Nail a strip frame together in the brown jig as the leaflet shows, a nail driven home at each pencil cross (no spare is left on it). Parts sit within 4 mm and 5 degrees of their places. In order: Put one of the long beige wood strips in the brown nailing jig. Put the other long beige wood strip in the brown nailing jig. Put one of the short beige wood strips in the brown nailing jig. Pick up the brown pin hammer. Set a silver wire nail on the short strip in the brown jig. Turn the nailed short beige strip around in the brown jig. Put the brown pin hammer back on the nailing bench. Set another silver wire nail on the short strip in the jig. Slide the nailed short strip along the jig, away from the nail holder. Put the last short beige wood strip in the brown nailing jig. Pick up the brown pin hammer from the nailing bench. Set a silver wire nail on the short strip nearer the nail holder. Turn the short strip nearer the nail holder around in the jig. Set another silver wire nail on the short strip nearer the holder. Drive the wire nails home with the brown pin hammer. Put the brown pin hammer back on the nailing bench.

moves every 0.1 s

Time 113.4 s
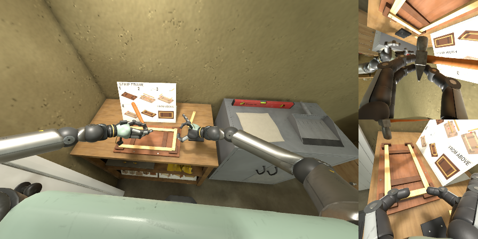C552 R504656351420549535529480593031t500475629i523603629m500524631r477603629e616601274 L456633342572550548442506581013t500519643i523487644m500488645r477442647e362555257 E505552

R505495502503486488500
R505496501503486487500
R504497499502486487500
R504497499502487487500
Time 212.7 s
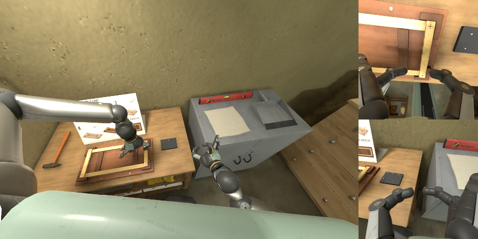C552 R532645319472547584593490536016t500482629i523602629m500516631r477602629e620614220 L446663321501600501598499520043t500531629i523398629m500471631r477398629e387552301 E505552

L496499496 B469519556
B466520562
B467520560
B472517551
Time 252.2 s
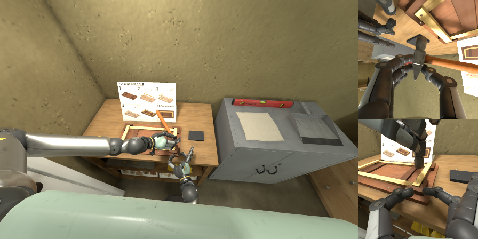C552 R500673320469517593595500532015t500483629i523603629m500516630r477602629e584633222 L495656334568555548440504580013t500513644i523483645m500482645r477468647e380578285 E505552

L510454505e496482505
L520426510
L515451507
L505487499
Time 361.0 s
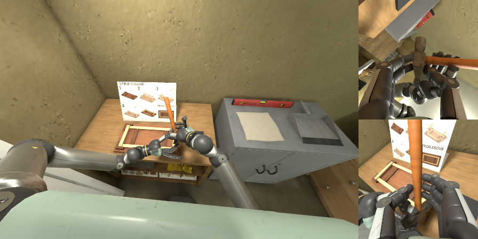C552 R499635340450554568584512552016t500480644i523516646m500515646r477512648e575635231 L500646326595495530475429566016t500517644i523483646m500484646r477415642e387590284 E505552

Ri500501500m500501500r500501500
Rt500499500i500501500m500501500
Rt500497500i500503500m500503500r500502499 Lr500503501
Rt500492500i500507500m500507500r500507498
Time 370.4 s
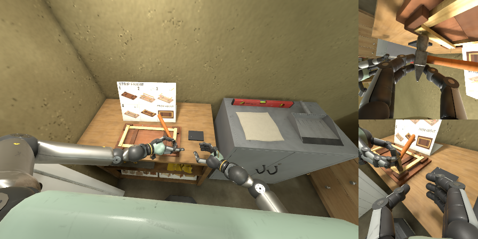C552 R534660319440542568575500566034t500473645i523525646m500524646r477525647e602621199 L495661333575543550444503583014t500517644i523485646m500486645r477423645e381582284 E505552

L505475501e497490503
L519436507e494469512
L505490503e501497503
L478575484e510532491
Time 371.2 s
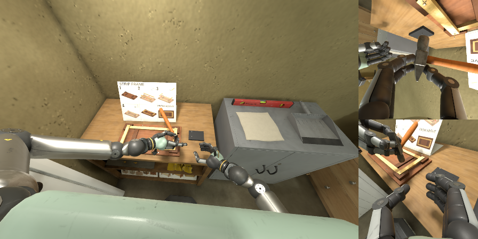C552 R534659320440542568575500566034t500473645i523525646m500524646r477525647e603621199 L499650334575545549444503583014t500517644i523486646m500486645r477423645e380578286 E505552

L476576482
L498498496e500499500
L519434507e493466513
L511473506
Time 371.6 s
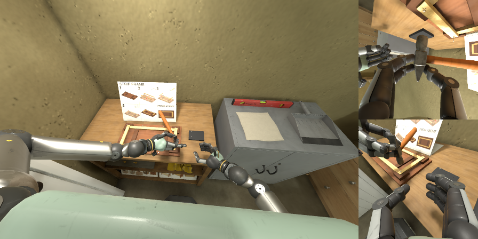C552 R534659320440542568575499566034t500473645i523525646m500524646r477525647e603621199 L500646335575543549444503583014t500517644i523485646m500486645r477423645e381578286 E505552

L481566486
L482555485
L511456504e495480507
L519441508
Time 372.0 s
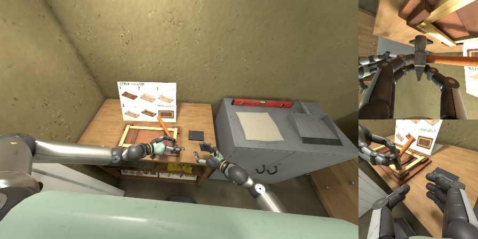C552 R534659320440542568575499566034t500473645i523525646m500524646r477525647e603621200 L499650334575544549444503583014t500517644i523485646m500486645r477423645e381581285 E505552

L500506500
L476580482
L492519492e502507498
L516436508e493467512
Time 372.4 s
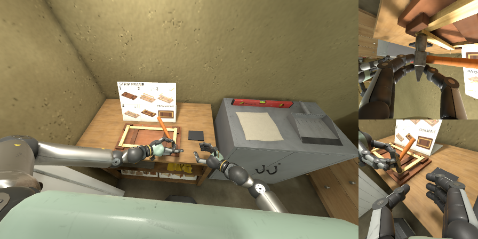C552 R534659320440542568575499566034t500473645i523525646m500524646r477525647e603621200 L496657332575545549444503583014t500517644i523484646m500486645r477423645e382583284 E505552

L514460509
L486549491
L478569482
L505476500e497490503
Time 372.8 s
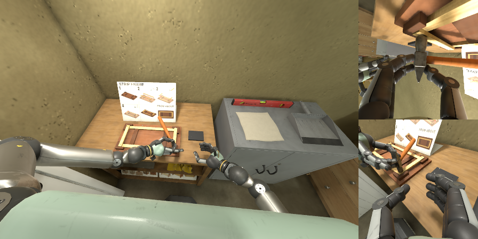C552 R534659320440542568575499566034t500473645i523525646m500524646r477525647e603621199 L495661332575543550444503583014t500517644i523485646m500486645r477423645e382584283 E505552

L519436507e494469512
L506488504e500496503
L477576484e510532491
L486541488
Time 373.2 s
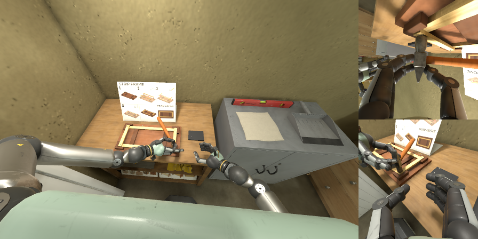C552 R534659320440542568575500566034t500473645i523525646m500524646r477525647e602621199 L495661333576541550444503583014t500518644i523484646m500486645r477423645e382584284 E505552

L515444506
L517449508
L492528495e505511498
L476576482e510530492
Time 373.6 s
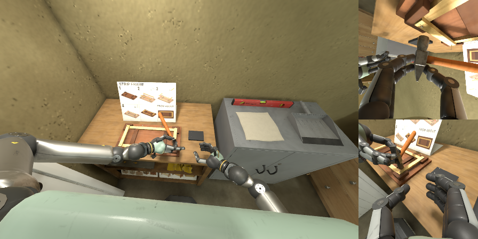C552 R534660319440542568575500566034t500473645i523525646m500524646r477525647e602621199 L495661332575544549444503583014t500517644i523486646m500486645r477423645e381581284 E505552

L499497496e500499500
L519434507e492469510
L511473506e499491505
L480567487e509528492
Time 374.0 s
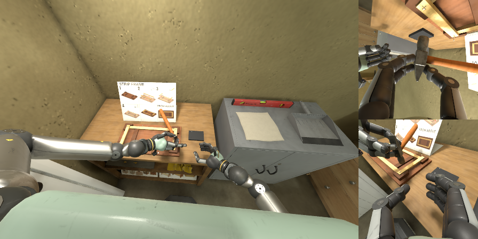C552 R534660319440542568575500566034t500473645i523525646m500524646r477525647e602621199 L497655333575546549444503583014t500517644i523486646m500486645r477423645e380578286 E505552

L481556485
L511457504
L524426511
L520440512e497476511
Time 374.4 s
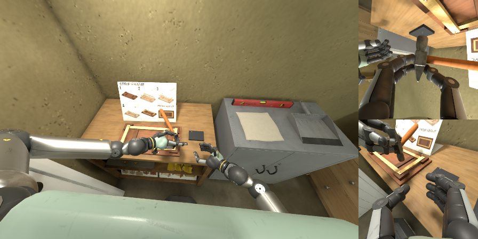C552 R534660320440542568575500566034t500473645i523525646m500524646r477525647e603621199 L501643335575545549444503583014t500517644i523485646m500486645r477423645e380578285 E505552

L507481501e499490505
hold
hold
hold
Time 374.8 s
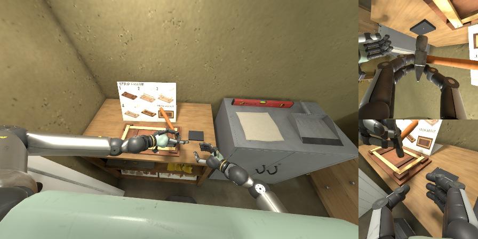C552 R534659319440542568575500566034t500473645i523525646m500524646r477525647e603621199 L502642335575545549444503583014t500517644i523485646m500486645r477423645e380575287 E505552

hold
L500498500
L499498500
hold
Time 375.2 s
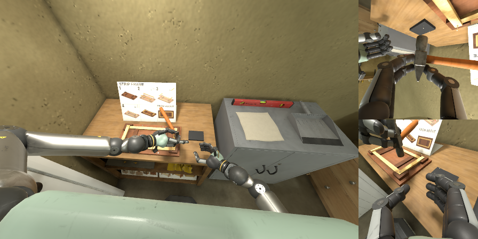C552 R534660319440542568575500566034t500473645i523525646m500524646r477525647e603621199 L501641335575545549444503583014t500517644i523485646m500486645r477423645e380575286 E505552

hold
hold
L501497499500499500500
L502495499499497500500
L502495499498496500500
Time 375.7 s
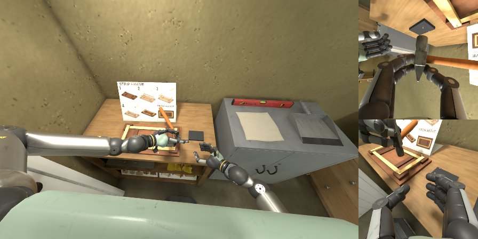C552 R534660319440542568575500566034t500473645i523525646m500524646r477525647e603621199 L501641335574545550442504582014t500517644i523485646m500486645r477423645e380575286 E505552

L501496499498497500500
L501497499499498500500
hold
hold
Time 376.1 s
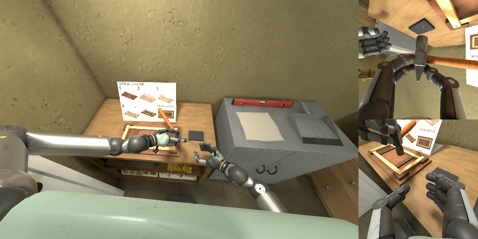C552 R534660319440542568575500566034t500473645i523525646m500524646r477525647e603621199 L502640336572546551440506580014t500517644i523485646m500486645r477423645e380575287 E505552

hold
hold
hold
L500499498
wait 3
L482557488
L466608478e511545485
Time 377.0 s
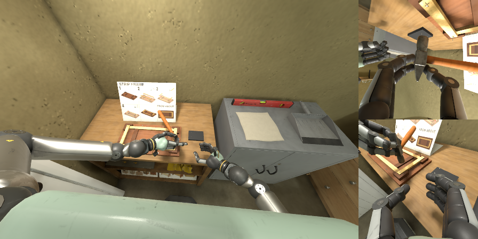C552 R534660319440542568575500566034t500473645i523525646m500524646r477525647e602621199 L497657333572547551440506579014t500517644i523485646m500486645r477423645e380579285 E505552

L482550486e505520493
L516443508e494475509
L519449509e496478510
L493528494e504512497
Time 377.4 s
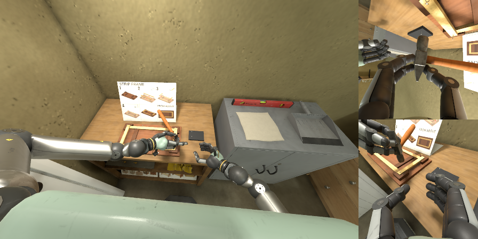C552 R534660320440542568575500566034t500473645i523525646m500524646r477525647e602621199 L499650334572546552440506580014t500517644i523485646m500485645r477423645e380578286 E505552

L476578481e509532489
L498498496e500500499
L519433508e493469511
L511472507e498490505
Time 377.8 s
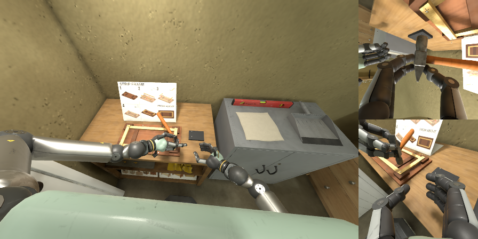C552 R534660320440542568575499566034t500473645i523525646m500524646r477525647e603621200 L500645335573545552440506580014t500517644i523485646m500485645r477423645e381579286 E505552

L481567487e508528491
L481558485e506524491
L511455504e495482505
L519440508e494474510
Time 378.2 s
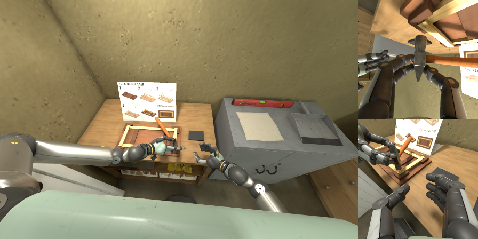C552 R534660320440542568575499566034t500473645i523525646m500524646r477525647e603621200 L499649334573545552440506579014t500517644i523485646m500485645r477423645e382581285 E505552

L499509499e502505500
L476580483e510533490
L493518493e502509496
L517436508e492470509
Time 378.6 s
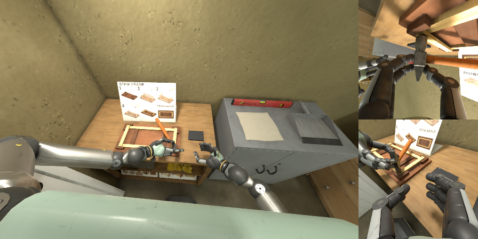C552 R534659320440542568575499566034t500473645i523525646m500524646r477525647e603621200 L496657332572547551440506580014t500516644i523484646m500485645r477423645e382583284 E505552

L514459509e497484507
L485552490e506522493
L478569483e507529490
L504477500e497491502
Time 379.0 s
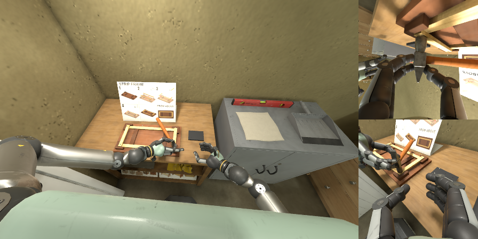C552 R534659320440542568575499566034t500473645i523525646m500524646r477525647e603621199 L495661332573545552440506580014t500517644i523485646m500485645r477423645e382584284 E505552

L520435507e493470511
L506489503e501498502
L477577484e510532490
L486539489
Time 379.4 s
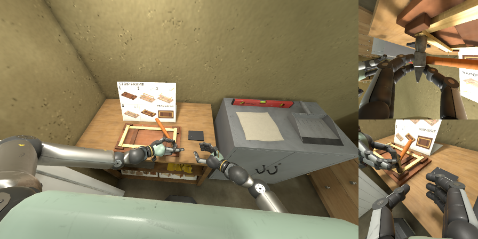C552 R534659320440542568575500566034t500473645i523525646m500524646r477525647e602621199 L495661333573543553440506580014t500517644i523484646m500485645r477423645e382584284 E505552

L514444506
L517449508
L492530494e505512498
L477576482e510530492
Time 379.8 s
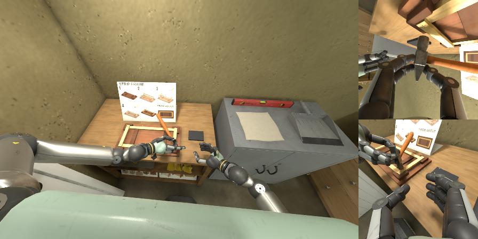C552 R534660319440542568575500566034t500473645i523525646m500524646r477525647e602621199 L495661332572546552440506579014t500517644i523485646m500485645r477423645e381581284 E505552

L499498497e500499500
L519434508e494470511
L511473507e499491505
L480567487e508528491
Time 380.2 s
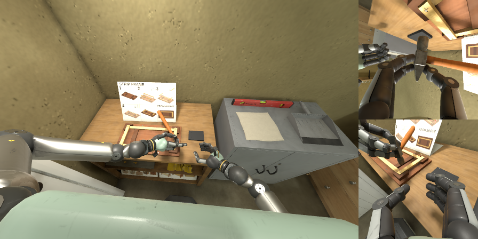C552 R534660320440542568575500566034t500473645i523525646m500524646r477525647e602621199 L497655333572547551440506579014t500516644i523485646m500485646r477423645e380579285 E505552

L482554485
L511456504
L519442508
L499509500e503503502
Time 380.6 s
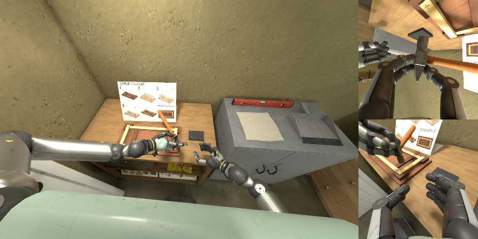C552 R534660320440542568575500566034t500473645i523525646m500524646r477525647e603621199 L499648334572546552440506580014t500516644i523485646m500485645r477423645e381579285 E505552

L476578482e510530492
L492519492e502508497
L517437507e492471509
L515460508e497484507
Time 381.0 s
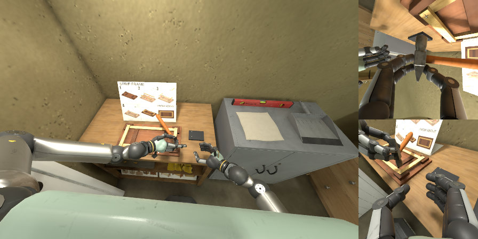C552 R534659320440542568575499566034t500473645i523525646m500524646r477525647e603621200 L500646335573545552440506580014t500516644i523485646m500485645r477423645e381580286 E505552

L485549491e506521493
L478568483e507528490
L504477500e497491502
L519436507e493471510
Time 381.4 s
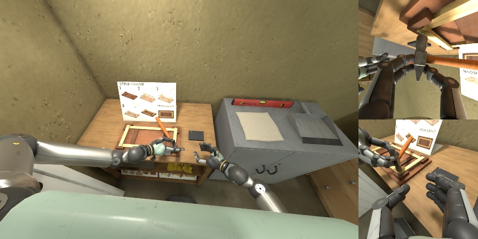C552 R534659320440542568575499566034t500473645i523525646m500524646r477525647e603621200 L498652333572546552440506580014t500517644i523485646m500485645r477423645e382582285 E505552

L506489503e500497502
L477578483e510532490
L486540488e504516494
L514444506e494475508
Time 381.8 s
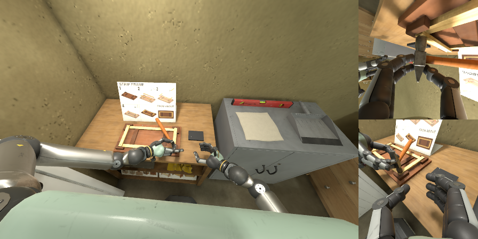C552 R534660320440542568575499566034t500473645i523525646m500524646r477525647e603621200 L495660332572547551440506580014t500517644i523484646m500485645r477423645e382584284 E505552

L502502505502500497500e504506501
hold
hold
L499501497
